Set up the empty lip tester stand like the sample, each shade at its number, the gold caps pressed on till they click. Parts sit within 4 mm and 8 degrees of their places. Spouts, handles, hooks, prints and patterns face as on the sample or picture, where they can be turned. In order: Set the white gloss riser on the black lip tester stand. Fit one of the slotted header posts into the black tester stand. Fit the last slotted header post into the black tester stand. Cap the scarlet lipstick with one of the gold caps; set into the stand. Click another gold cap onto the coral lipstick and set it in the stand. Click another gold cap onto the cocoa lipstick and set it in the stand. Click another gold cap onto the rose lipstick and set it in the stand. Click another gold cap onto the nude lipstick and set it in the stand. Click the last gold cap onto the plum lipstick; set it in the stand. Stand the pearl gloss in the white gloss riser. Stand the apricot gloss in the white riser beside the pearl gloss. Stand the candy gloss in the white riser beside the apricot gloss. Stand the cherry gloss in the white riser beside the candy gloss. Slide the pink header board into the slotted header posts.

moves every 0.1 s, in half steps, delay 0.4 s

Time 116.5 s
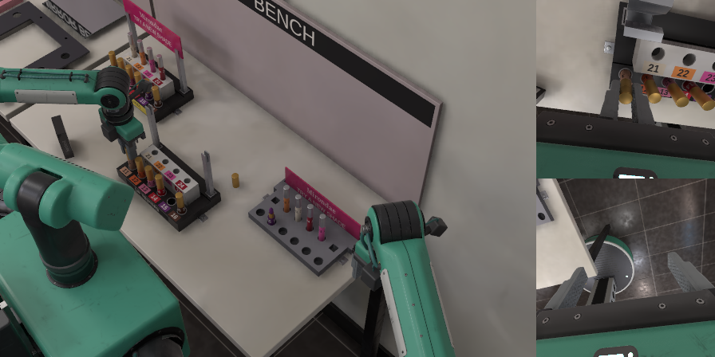C552 R542790414500600500563500422110e551757324 L409840540500600500568500427016e317777535

hold
L499498498500500500511
hold
hold
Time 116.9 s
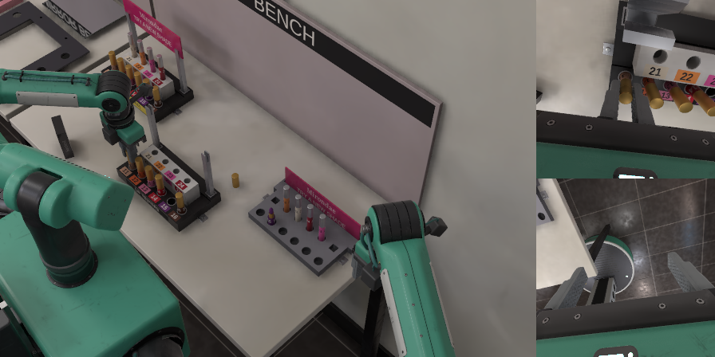C552 R542790414500600500563500422110e551757324 L409842540500600500568500427016e317777536

hold
L499488498
L499470498
L501454497
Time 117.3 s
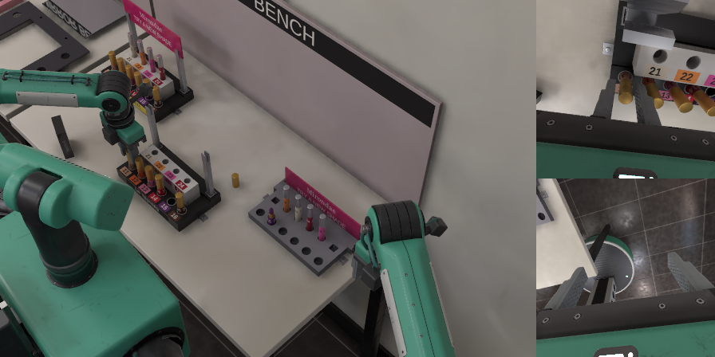C552 R542790414500600500563500422110e551757324 L409842540500600499568500427027e317777536

L506446495500498500500
L527454495500496500500
L560472495501492502500
Re501502502 L585490495501490502500e591458562
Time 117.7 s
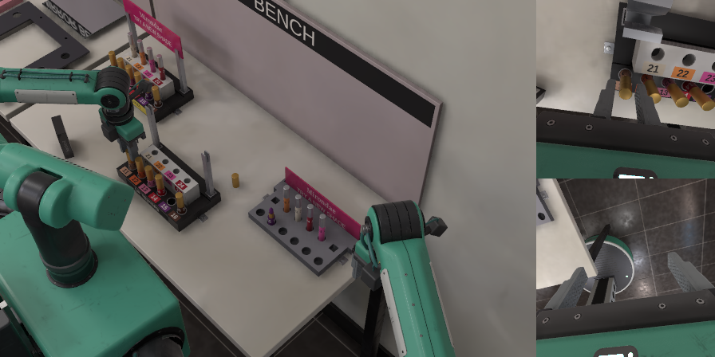C552 R542790414500600500563500422110e551757324 L409836540500600500568500427027e317777535

L598498495500488500500e602450561
L602498498502486499500e607448553
L602502498500486500500
L603506495499488498500
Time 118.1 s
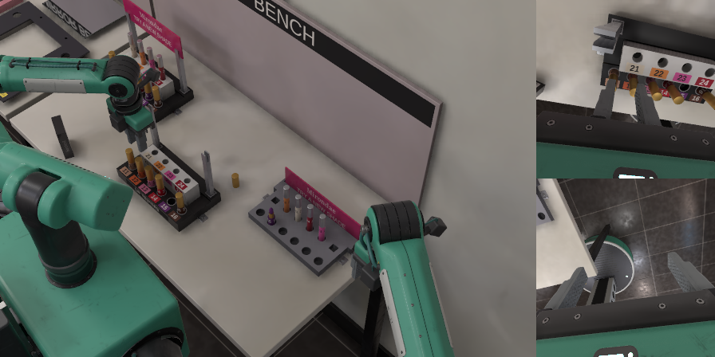C552 R542790414500600500563500422110e551757324 L420830539499600500572501430027e329772544

L603508491501488497500
L599512484501488497500
L597518474499486498500e613484515
L589528467500488500500e610490510
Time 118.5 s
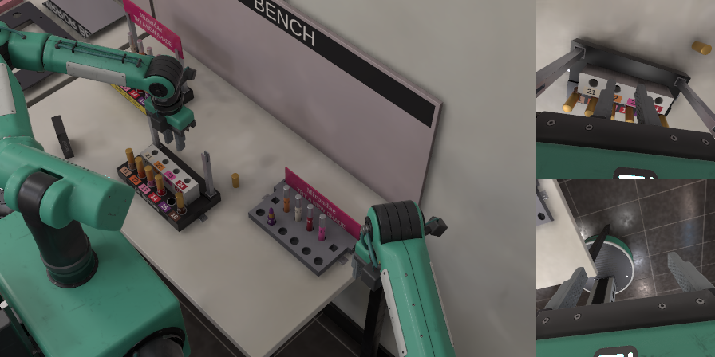C552 R542790414500600500563500422110e551758324 L443831539499600500578501438027e353762554

L575540462502490499500e597502505
L554546469501494497500e572512502
L525546483499496498500
L506534495
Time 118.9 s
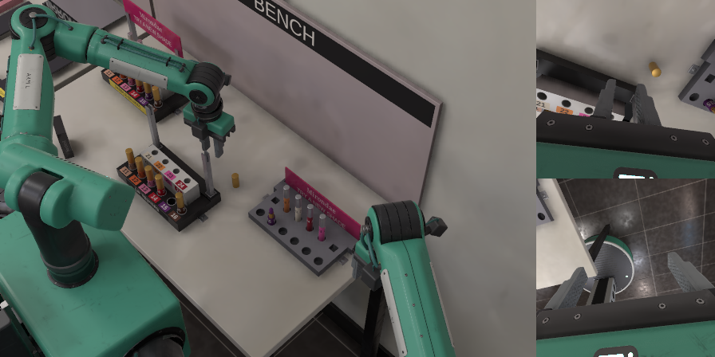C552 R542790414500600500563500422110e551757324 L463835534498600500584501446027e377759557

L497516499
hold
L497498499
hold
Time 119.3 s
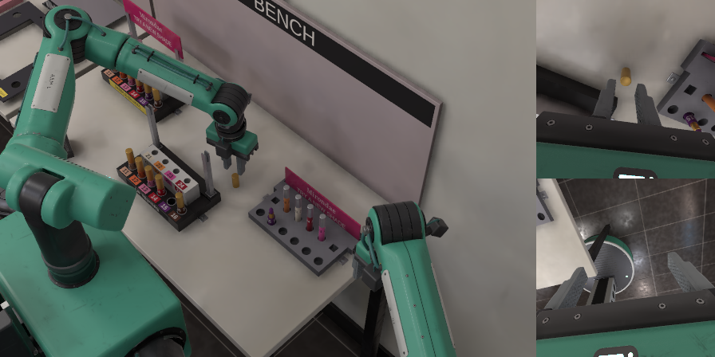C552 R542790414500600500563500422110e551758324 L471844530499600500586501449027e388762558

L499508498
L498528496
L499538498
L497538499
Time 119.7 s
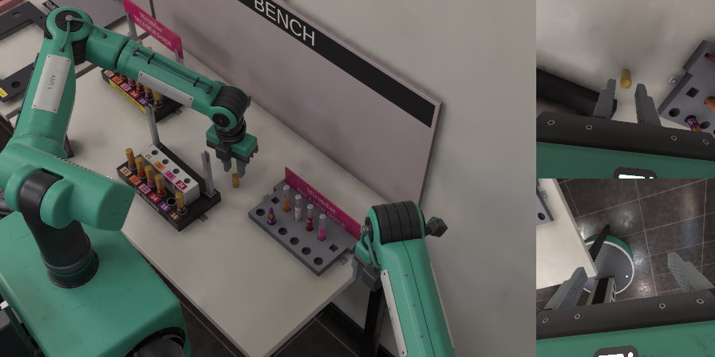C552 R542790414500600500563501422110e551758323 L471845530499600500586501449027e387762558

L497526499
hold
hold
hold
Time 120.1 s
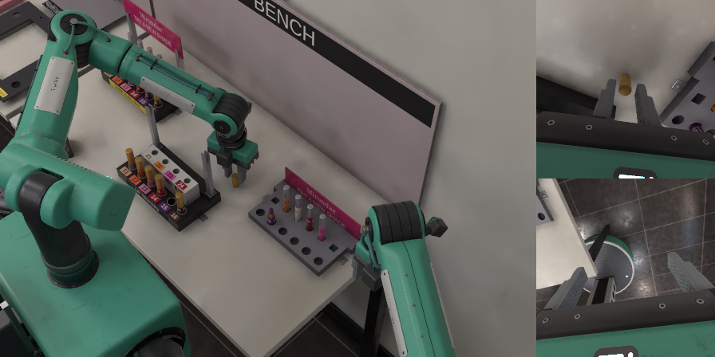C552 R542790414500600500563500422110e551758323 L471851530499600500586501449027e389764558

hold
hold
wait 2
L498498501500500500473
hold
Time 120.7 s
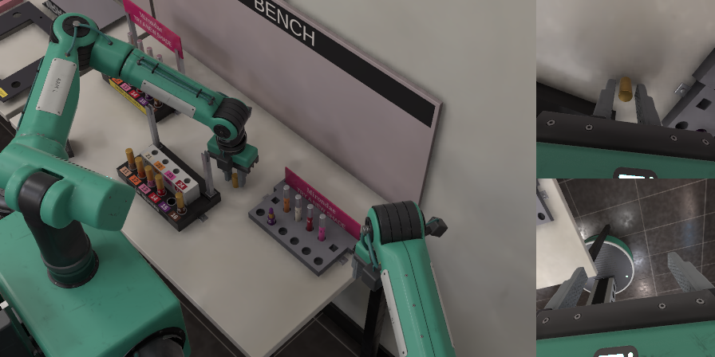C552 R542790414500600500563500422110e551758324 L471854530499600500586501449027e389766558

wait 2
L500488496
L503468492500502500500
L513450478500506500500e516474496
L529446454500512500500e537466493
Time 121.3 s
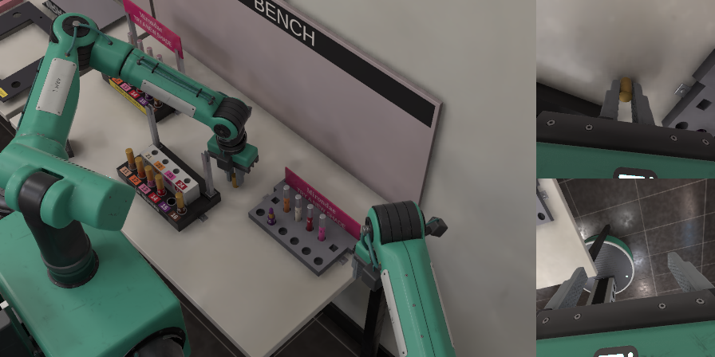C552 R542790414500600500563500422110e551758324 L471854530499600500586501449016e389766558

L542446436500516500500
L546450427500518500500
L548452427500520500500
L550456426500520500500
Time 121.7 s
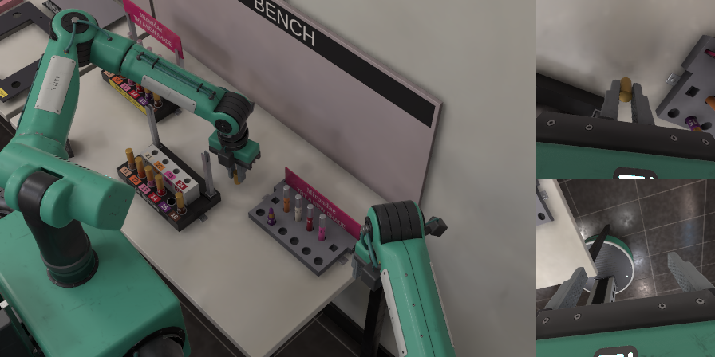C552 R541790414500600500563500422110e551758324 L474845525499600500583500445016e393761557

L547462429500518500500e573478477
L540472437499516498500e563482478
L529488452499512498500e547494483
L515510472500506500500e534506487
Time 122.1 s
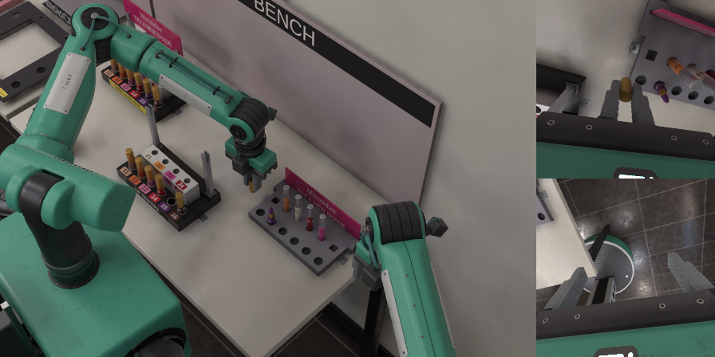C552 R542790414500600500563500422110e551758324 L485835510499600500575501433016e407757553

L505518488500502500500
hold
hold
hold
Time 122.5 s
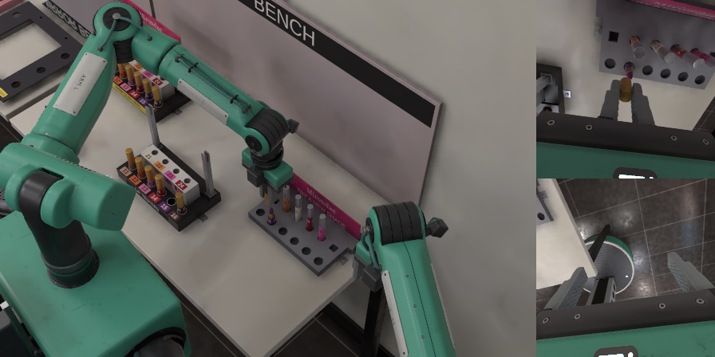C552 R542790414500600500563501422110e551757323 L492833499499600501568501427016e418754549

hold
L498516501
L499532503
L498534501
L497528499
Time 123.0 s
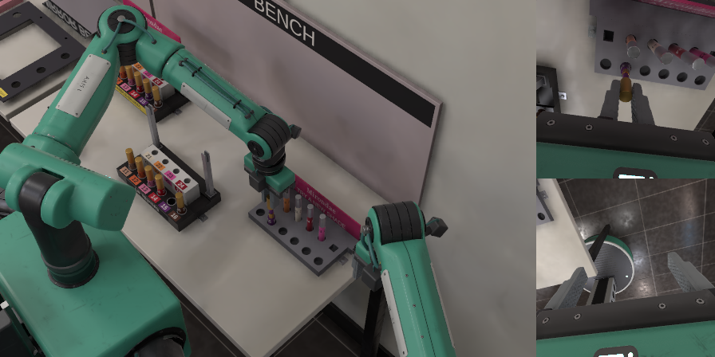C552 R542790414500600500563501422110e551758323 L492834499499600500568501427016e419755549

L497524499
L498524501
L498524501
L498526501
